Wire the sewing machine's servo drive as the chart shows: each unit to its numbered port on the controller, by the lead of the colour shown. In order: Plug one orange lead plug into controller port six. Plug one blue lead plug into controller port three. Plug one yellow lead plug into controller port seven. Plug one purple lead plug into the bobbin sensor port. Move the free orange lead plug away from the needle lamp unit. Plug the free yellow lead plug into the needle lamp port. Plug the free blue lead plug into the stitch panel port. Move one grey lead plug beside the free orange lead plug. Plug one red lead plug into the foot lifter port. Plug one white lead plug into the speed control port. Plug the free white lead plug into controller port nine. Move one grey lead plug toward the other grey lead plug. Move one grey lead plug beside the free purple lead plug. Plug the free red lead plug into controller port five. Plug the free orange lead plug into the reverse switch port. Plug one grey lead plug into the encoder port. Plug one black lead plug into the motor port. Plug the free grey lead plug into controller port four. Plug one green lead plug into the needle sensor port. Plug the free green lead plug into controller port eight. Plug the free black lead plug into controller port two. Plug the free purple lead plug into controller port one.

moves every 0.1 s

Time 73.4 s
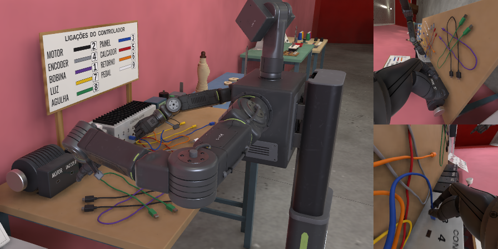C519 R448648636433570525462497408000t513530605i514544606m505536558r492533552l483533547e556601656 L431618490449582527453500412017t513482605i513440606m506464562r492467556l482467550e502582419

R499499501i503482493m500500497r500500498l500500498
R496499502500500499500r500500498l500500498
R494499503t501517494m500500497r500500498
R492499504r500500498l500501498
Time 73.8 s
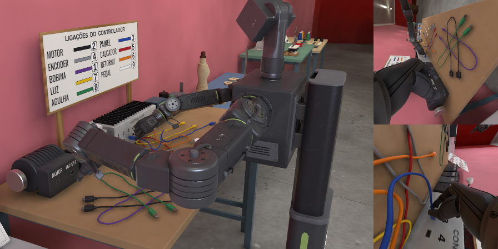C519 R448648636434571525462497408000t514529605i514543606m505536555r492533550l482533545e555601656 L431618490449582527453500412017t513482605i513440606m506464562r492467556l482467550e502582419

R491500505
R490500505t500518494m500501499r500501498
R492500504
hold
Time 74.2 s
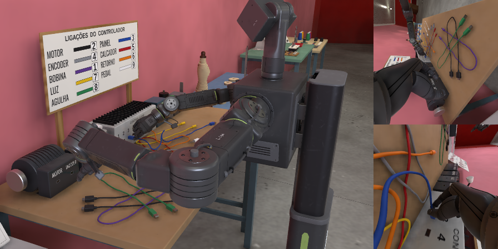C519 R446648637434571525462497408000t515529605i515543606m505537553r492534548l482534544e554602655 L432618490449582527453500412017t513482605i513440606m506464562r492467556l482467550e502582419

hold
hold
R498501503
R502501501
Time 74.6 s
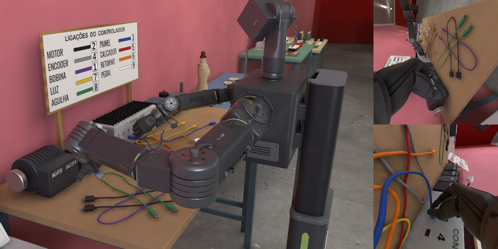C519 R446648637434571525462497408000t515529605i515543606m505537553r492534548l482534544e554602655 L432618490449582527453500412017t513482605i513440606m506464562r492467556l482467550e502582419

R503501501
hold
hold
hold
R501499500
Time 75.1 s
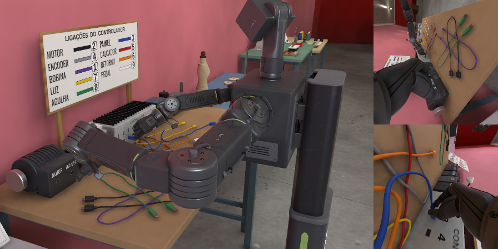C519 R447648637434571525462497408000t514530605i514544606m505537553r492534548l482534544e555602655 L431618490449582527453500412017t513482605i513440606m506464562r492467556l482467550e502582419

hold
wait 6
Rm500501499r500501500
Rt500515494i502486494m500501500l500501500
Rt500504498i500499499m500499504r500500502l500500501
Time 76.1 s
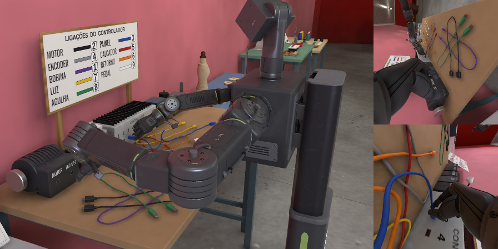C519 R447648637434571525462497408000t514530605i515544606m505538553r492535548l482534544e555601655 L431618490449582527453500412017t513482605i513440606m506464562r492467556l482467550e502582419

Rt499493499i498512500m500499507r500500504l500499503
Rt499489500i497516500m500500506r500499504l500499503
Rt499488500i497516499m500500505
Rt500493500i499508499m500499503r500500502l500500501
